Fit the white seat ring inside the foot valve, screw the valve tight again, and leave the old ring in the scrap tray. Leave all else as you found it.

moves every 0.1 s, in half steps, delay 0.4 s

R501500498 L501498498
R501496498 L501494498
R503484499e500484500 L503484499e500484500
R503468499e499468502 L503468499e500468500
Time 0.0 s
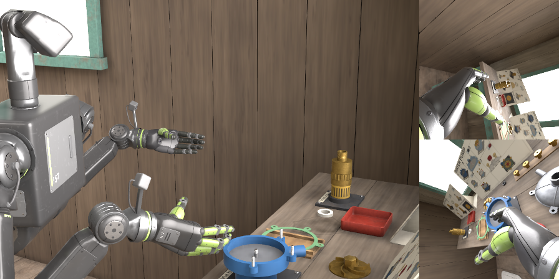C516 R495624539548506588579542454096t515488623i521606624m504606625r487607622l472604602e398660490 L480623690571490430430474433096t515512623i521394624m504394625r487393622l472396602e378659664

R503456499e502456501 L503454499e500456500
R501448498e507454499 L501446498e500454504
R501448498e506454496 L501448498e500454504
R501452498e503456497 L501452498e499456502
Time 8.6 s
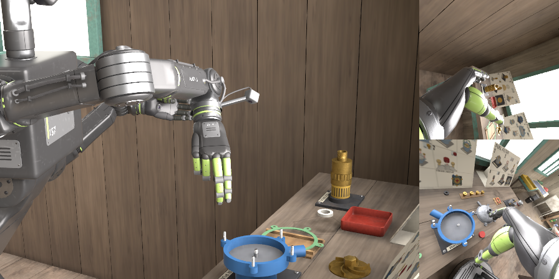C516 R503609541501600500511500401096t515488623i523606624m506606625r490540566l479539559e462543502 L480596690571490430430474433096t515512623i521394624m504394625r487393622l472396602e378632664

hold
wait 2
B502501501
B507504505
B515509511
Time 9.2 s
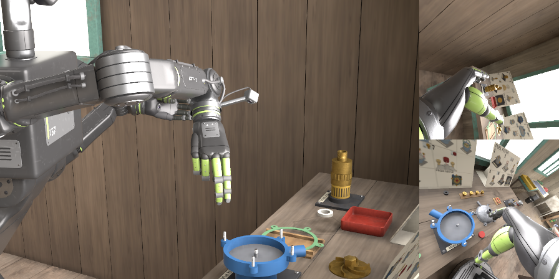C516 R502609541500600500512500401096t515488623i523606624m506606625r490540566l479539559e462543502 L480596690571490430430474433096t515512623i521394624m504394625r487393622l472396602e378632664

R504500502499500502500 B524515518
B532521524
B539526529
B544530533
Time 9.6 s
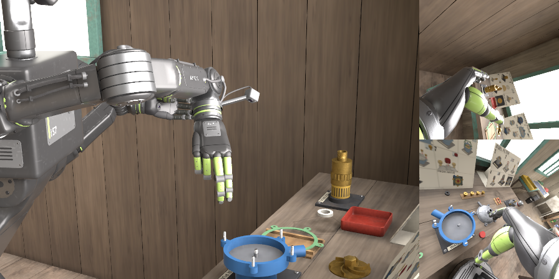C516 R504608542501600500513500401096t515488623i523606624m506606625r490540566l479539559e464543503 L480595691572490431431475432096t515512623i521394624m504394625r487393622l472396602e378632665

B549533537
B553535540
B556537543
B557538544
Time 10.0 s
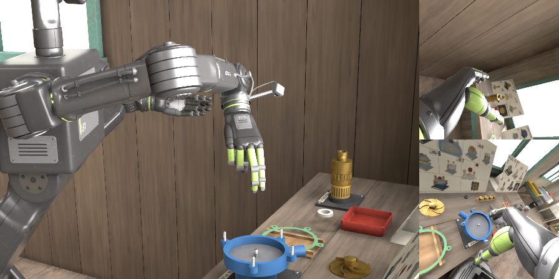C516 R523608559500600500520500402096t515488623i523606624m506606625r490540566l479539559e483543515 L488595706577490436436474427096t515512623i521394624m504394625r487393622l472396602e387632670

B557539544
B556538543
B554536541
B550533537
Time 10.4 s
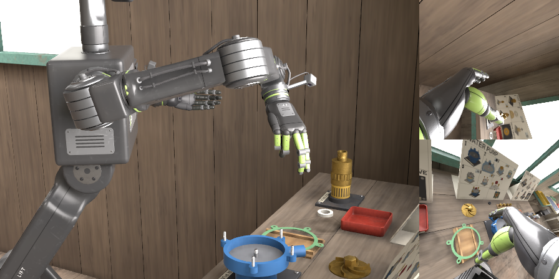C516 R550608588500600500532500405096t515488623i523606624m506606625r490540566l479539559e514543538 L497595729584490446446474420096t515512623i521394624m504394625r487393622l472396602e401632681

B546530534
B540526530
B532521525
B525516519
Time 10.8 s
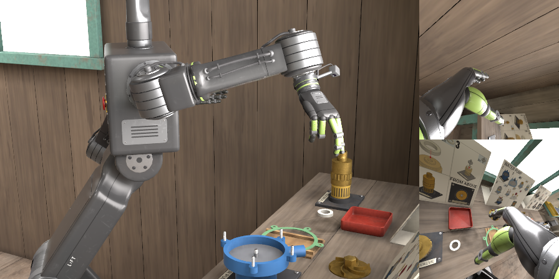C516 R574609622500600499544499410096t515488623i523606624m506606625r490540566l479539559e545543568 L504596755590490457456474414096t515512623i521394624m504394625r487393622l472396602e414632695

B517511513
B509506507
hold
hold
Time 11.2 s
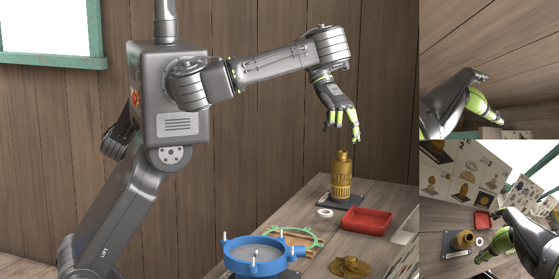C516 R587609645500600499551499414096t515488623i523606624m506606625r490540566l479539559e565543591 L507596773593490465464474411096t515512623i521394624m504394625r487393622l472396602e422632706

hold
hold
hold
hold
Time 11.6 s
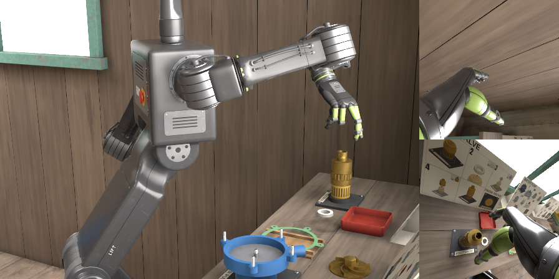C516 R589608650500600500553500415096t515488623i523606624m506606625r490540566l479539559e570543598 L506596776594490467465474410096t515512623i521394624m504394625r487393622l472396602e424632709

hold
hold
R500502496t500501500i500499500m500499500
R503518493t500512501i500485501m500488500e499498502
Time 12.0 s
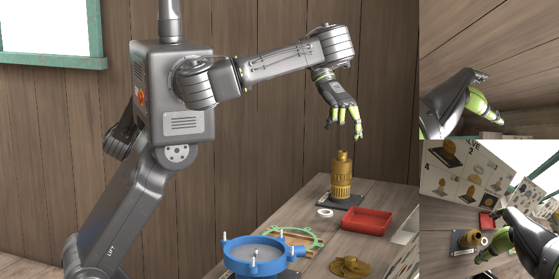C516 R589608650500600499553500415096t515488623i523606624m506606625r490540566l479539559e570543598 L506596776594490467465474410096t515512623i521394624m504394625r487393622l472396602e424632709

R508536490e498496504
R506542492t500514501i501487500m500488500e501506503
R502540494502502501500t500504500m500495500e504518506
R499524497t500505500m500495500
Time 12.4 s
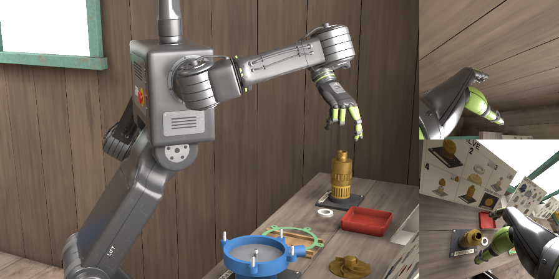C516 R590609650500600500553500415096t515488623i523604625m506606625r490540566l479539559e570543598 L506595776594490467465474410096t515512623i521394624m504394625r487393622l472396602e425632709

Rt500501500i500499500m500499500
Rt500508500i499496500m500497499r500500499
Rt500502500i500499500m500497500r500501500
R499498497t500507500i500497500m500496500r500500499
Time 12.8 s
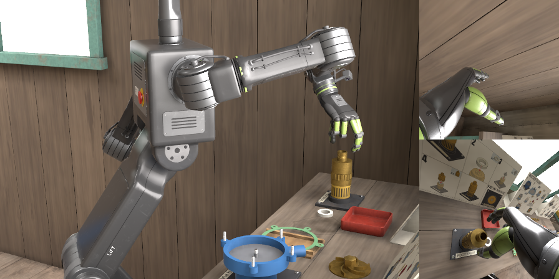C516 R591618649500600500552500414073t515502624i524588625m506592625r490540566l479539559e570545599 L506596776594490467465474410096t515512623i521394624m504394625r487393622l472396602e425632709

Rt500498500i500502500m500499500r500500501
R498508499t500498500
R497526501
R497540501
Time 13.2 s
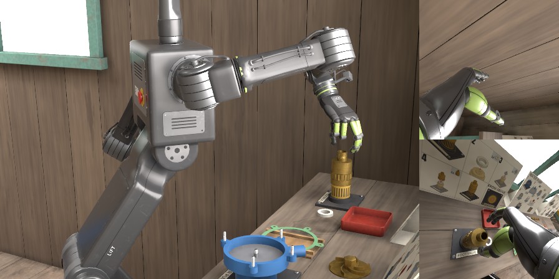C516 R591618649500600500552500414065t515507624i524586625m506588625r490540566l479539559e570545599 L506596776594490467465474410096t515512623i521394624m504394625r487393622l472396602e425632709

R497544501501498498500
R498544499r500500499
R499538497
R499526497
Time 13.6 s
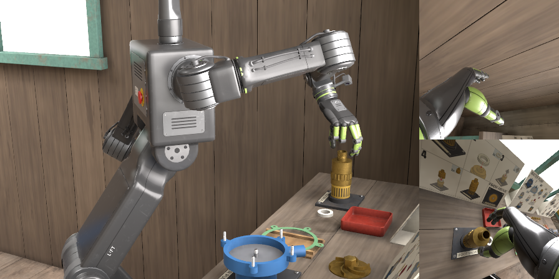C516 R590622649500600500552500414067t515506624i524588625m506588625r490540567l479539559e570547600 L506596776594490467465474410096t515512623i521394624m504394625r487393622l472396602e425632709

R499510497
hold
R499498497
hold
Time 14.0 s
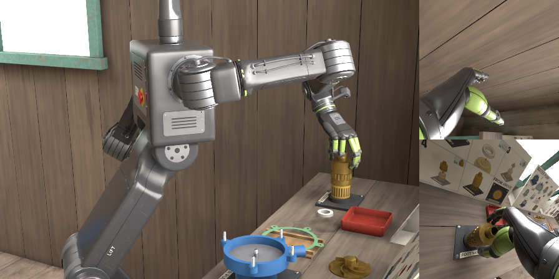C516 R590631650500600500553500415067t515506624i524588625m506588625r490540566l479539559e571552601 L506596776594490467465474410096t515512623i521394624m504394625r487393622l472396602e425632709

Rt500512500i500487500m500488500
hold
Rt500511500i500488500m500488500
Rt500499500i499500500m501500500
Rt501513498i499495499m500495498r500500499l500501499
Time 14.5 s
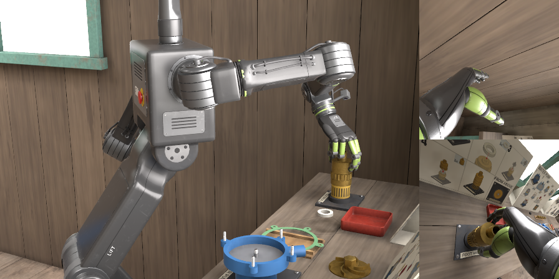C516 R590632650500600500553500415067t515506624i524587625m506588625r490540566l479539559e571553601 L506596776594490467465474410096t515512623i521394624m504394625r487393622l472396602e425632709

Rt502527495i499488498m500489497r500500497l500500498
Rt503536491i499483497m499483496l501500497
Rt503534491m500483496r500500497l501500497
Rt503536490i498480496m500480495r500500497
Rr500500497l500500498
Rr500500497l500500498
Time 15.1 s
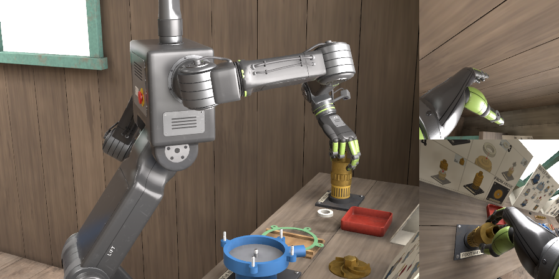C516 R590632650500600500553500415049t515515624i524578625m506580625r490540565l479539558e571554601 L506596776594490467465474410096t515512623i521394624m504394625r487393622l472396602e425632709

hold
Rr500501497l500501498
R499498497500496500500
R497498497498488499500
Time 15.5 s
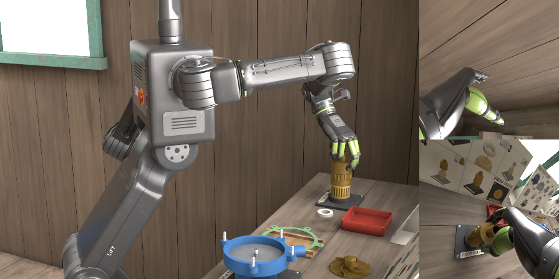C516 R590632650500600500553500415048t515515625i524577625m506579625r490540561l479539555e571553601 L506596776594490467465474410096t515512623i521394624m504394625r487393622l472396602e425632709

R497498497498474499500r499501498l500501499e499486491
R499498497500456500500
R498498499500436500500
R500498500500412500500t496536489m500483495r500502499l500501499e498474452
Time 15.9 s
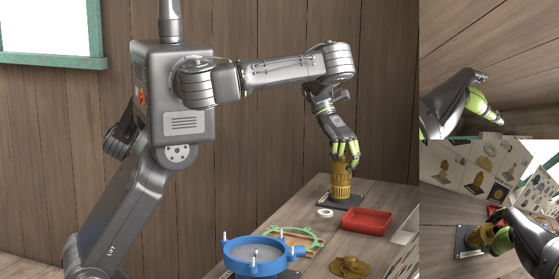C516 R590632649500600500554500416048t516515625i524577625m506578625r490541558l479540553e571553601 L506596776594490467465474410096t515512623i521394624m504394625r487393622l472396602e425632709

R500498500500398500500
R498498499501394498500t495536489e493476423
R497496497501396498500
R497496497501396498500
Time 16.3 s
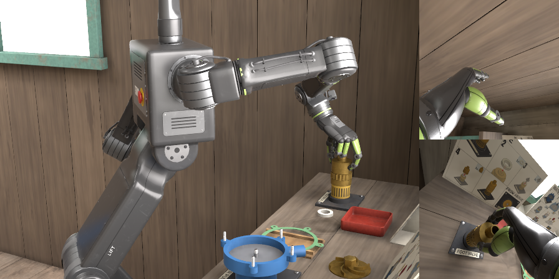C516 R590632649500600500581500441047t521515625i523578625m505577625r490541556l478541552e571550597 L506596776594490467465474410096t515512623i521394624m504394625r487393622l472396602e425632709

R497496497501396498500e483508406
R500496496501394498500
R500496496501412498500
R502494496501442498500
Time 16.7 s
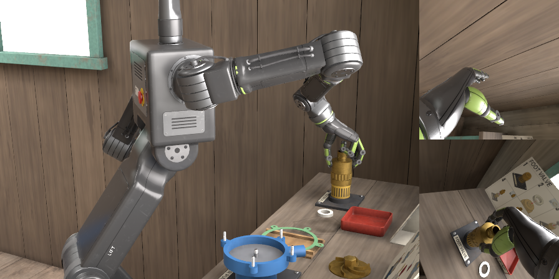C516 R590632650500600500599500515048t515515624i524577625m505578625r490543556l478542551e570545581 L506596776594490467465474410096t515512623i521394624m504394625r487393622l472396602e425632709

R503496497500464500500e493472501
R503496497502470501500
R503494499502470501500
R501496498500472500500
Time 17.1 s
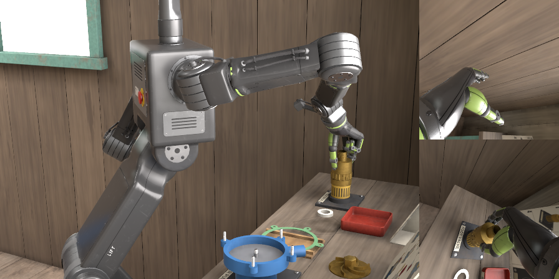C516 R590632649500600499566500575048t514515624i524577625m505579626r490543556l478542551e567545566 L506595776594490467465474410096t515512623i521394624m504394625r487393622l472396602e425632709

R501496498501472498500e494454536
R505494498501474498500t503536490m501481494e496472524
R507494499501476498500e501510492
R504494500501476498500
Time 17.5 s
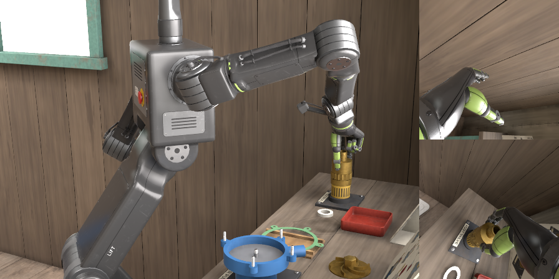C516 R589632649500600499547501588048t514515624i524577625m505579626r490543556l478542551e565539567 L506596776594490467465474410096t515512623i521394624m504394625r487393622l472396602e425632709

R504494500501474498500
R505494498503474499500
R505494498503474499500
R504494500501476498500
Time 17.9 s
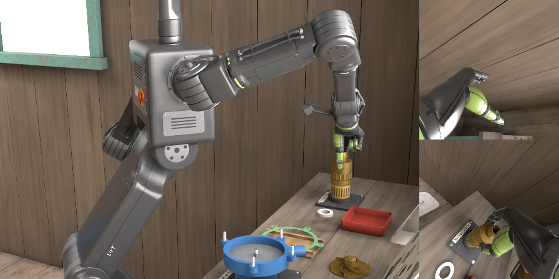C516 R589632649500600499529501596048t516515624i524577625m507578625r490543556l478542551e565534571 L506596776594490467465474410096t515512623i521394624m504394625r487393622l472396602e425632709

R504494500501476498500
R505494498501466498500
R505494498500442500500e510550508
R507494499500422500500
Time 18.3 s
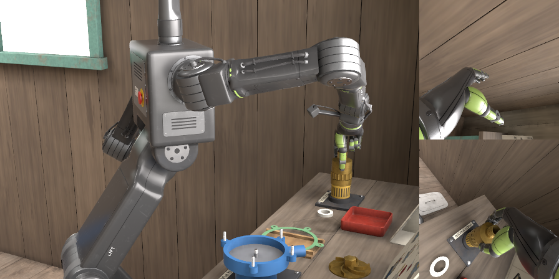C516 R589632649500600499510501600048t517515624i525577625m507578625r490543556l478542551e566547563 L506595776594490467465474410096t515512623i521394624m504394625r487393622l472396602e424632709

R507496499501408498500e520544552
R505496498501398498500
R504496500498394499500
R504496500498394499500t498536490e517518605
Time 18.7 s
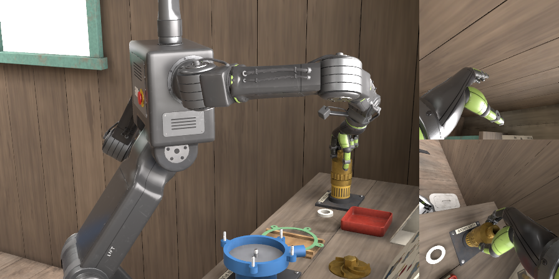C516 R589632649500600499476501597048t517515624i525577625m507578625r490543556l478542551e567556563 L506595776594490467465474410096t515512623i521394624m504394625r487393622l472396602e424632709

R504496500498396499500
R504498500498400499500e502500600
R504498500498432499500
hold
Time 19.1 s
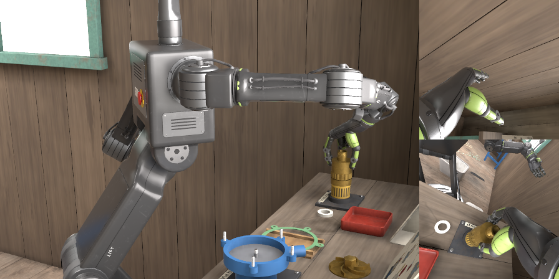C516 R589632649500600499417501555048t517515624i525577625m507578625r490543556l478542551e572564577 L506595776594490467465474410096t515512623i521394624m504394625r487393622l472396602e424632709

hold
hold
R502498501t499520496i498489498m499489497
R501498498t500502500i500499500m500499500
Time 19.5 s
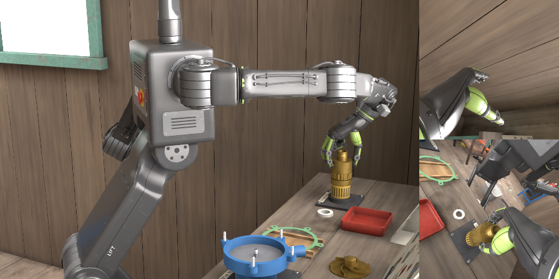C516 R590632649500600500400500501048t517516624i525578625m507579625r490543556l478542551e573565595 L506596776594490467465474410096t515512623i521394624m504394625r487393622l472396602e425632709

R499498497500504500500t500498500i500502500m500502500
R497498497500514500500t500496500i500503500m500503500
R497498497500550500500t500490500i499508500m500508500r500499502l500499501
R498498495500590500500t499491500i499508500r500498504l500498504e499496415 Le500500500
R499496493501610503500t499496500i499503500m500502500r500497505l501497504
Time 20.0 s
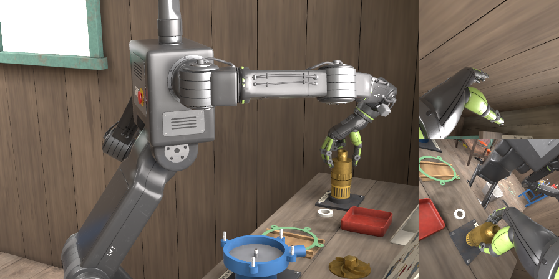C516 R590632649500600500400500500049t516515624i525579625m507580626r490543556l478542551e573565595 L506595776594490467465474410096t515512623i521394624m504394625r487393622l472396602e425632709

R499496493501612503500t499501500r500499506l501499505e486486392
R500496496502614501500t499503500m499497500
R498496499502610501500i500499500r500500504l500500503e474462416
R496498498504596502500 Le499504502
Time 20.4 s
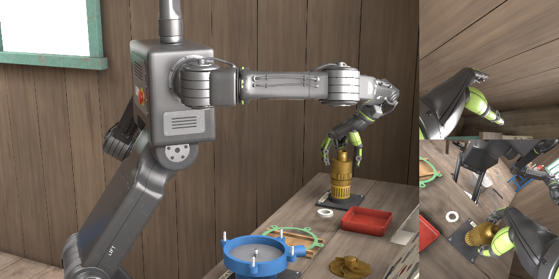C516 R590632649501600500406501535065t516506625i524586626m507587626r490542558l478541552e573565585 L506596776594490467465474410096t515512623i521394624m504394625r487393622l472396602e425632709

R496498498504580502500r500500502l500500502
R497494501504570502500
R497500501502554501500r500500501l501500501
R497498501502536501500
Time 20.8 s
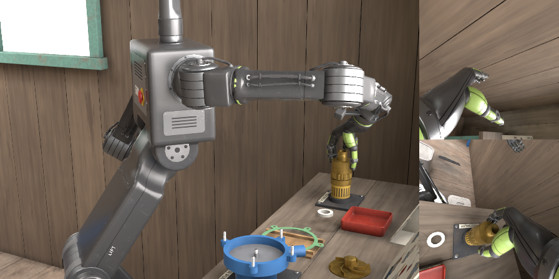C516 R590632649501600499462502592063t515508625i524586625m506585626r490541564l478539557e569559565 L507596776594490467465474410096t515512623i521394624m504394625r487393622l472396602e425632709

R498498499502526501500
R498498499500524500500
R498498499499524502500e493440547
R498498499499524502500e494456536
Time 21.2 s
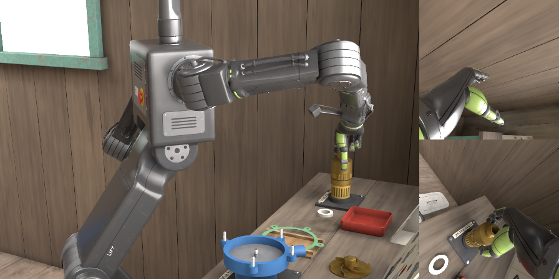C516 R590632649501600499513501599062t515508625i524586625m506585626r490541566l478539559e566547563 L506595776594490467465474410096t515512623i521394624m504394625r487393622l472396602e425632709

R496500498499524502500
R496500498501524503500
R499500497502526501500
R502500496500544500500e508552466
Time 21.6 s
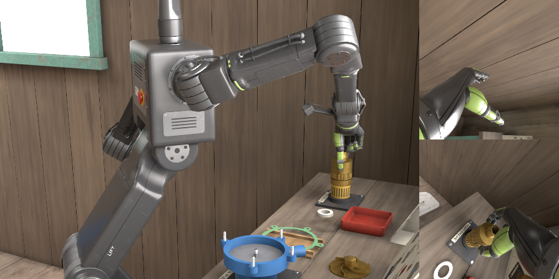C516 R590632649501600499531500595062t515508625i524586625m506585626r490540566l479539559e565535570 L506595776594490467465474410096t515512623i521394624m504394625r487393622l472396602e425632709

R502500496499570502500
R503498499500588500500e515540511
R502498501500600500500
R501498503500608500500e523518579
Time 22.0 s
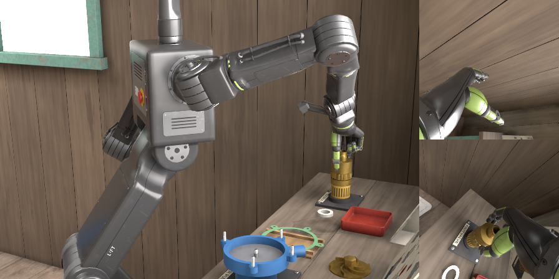C516 R589632649500600500548500588062t515508625i524586625m506585626r490540566l479539559e565538567 L506596776594490467465474410096t515512623i521394624m504394625r487393622l472396602e425632709

R500500500500612500500
R501500498499614502500e516516596
R501502498499612502500
R500500500499612502500e505524591
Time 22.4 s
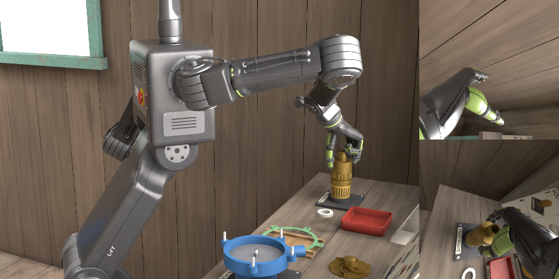C516 R590632649500600500589500545062t515508625i524586625m506585626r490540566l479539559e568547569 L506595776594490467465474410096t515512623i521394624m504394625r487393622l472396602e425632709

R499500497499612502500
R499500497499598502500
R499500497499558502500
R499498497
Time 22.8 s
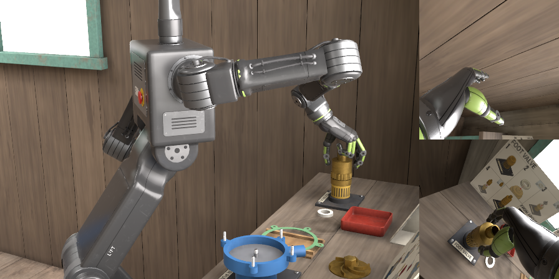C516 R590631649500600501594500465062t515508625i524586625m506585626r490540566l479539559e572551588 L506596776594490467465474410096t515512623i521394624m504394625r487393622l472396602e425632709

hold
hold
Rt500507500i500492500m500495500
R500498500500498500500t500510500i500490500
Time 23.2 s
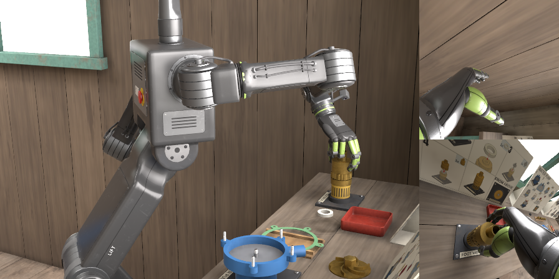C516 R590632649500600500552500415062t515508625i524586625m506585626r490540566l479539559e572557600 L506596776594490467465474410096t515512623i521394624m504394625r487393622l472396602e425632709

R500498500500496500500i500495500m500495500
R499498497500496500500t500498500m500494500
R499498497500490500500t501505499i499496499m500496499
R499498497500478500500t501519497i499489499m500491498r500500498l500500498
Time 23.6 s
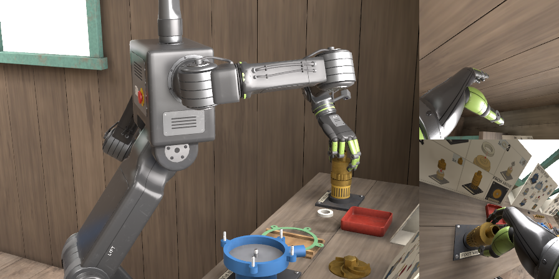C516 R590632649500600500551500414060t515509625i524584626m506584626r490540566l479539559e572557600 L506596776594490467465474410096t515512623i521394624m504394625r487393622l472396602e425632709

R499498497501444498500t502534492i498483497m500486495r500500497e500476474
R499498497501410498500t502536491i498482497m500484495l501500497
R497498497500394500500t502536490i498481496m500483495r500500497e498466428
R497496497500390500500t502534491i498482497r500500497l501501498
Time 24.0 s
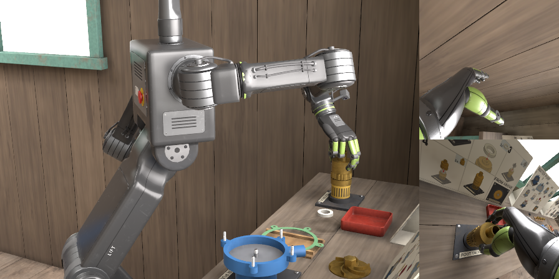C516 R590632649500600499555500416052t515512625i524579625m506579626r490540566l479539559e572557600 L506596776594490467465474410096t515512623i521394624m504394625r487393622l472396602e425632709

R497496497501390498500t501531492i499483497m500485496l500500498e489478411
R497496497501390498500t501527494i499485498m500487497r500500497l500500498
R497496497501390498500t500524495i499487498m500488497l500500498e479484411
R497496497501392498500t500520496i498488498m500489497r500501497l500501498
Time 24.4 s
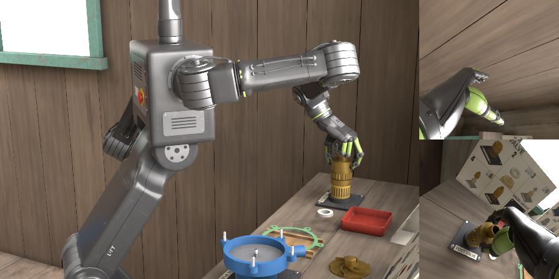C516 R590632649500600500591500460048t515515624i524578625m506579625r490540563l479539556e572551590 L506596776594490467465474410096t515512623i521394624m504394625r487393622l472396602e425632709

R497496497501404498500t500517497i498489499m500490498l500501498
R497496497500418500500t500516498i498489499m501490498r500501498l500501498e485462485
R496496498502428501500t500517497i499488498
R498496499502448501500t500520497i499486498m501487497r499501499l500501499
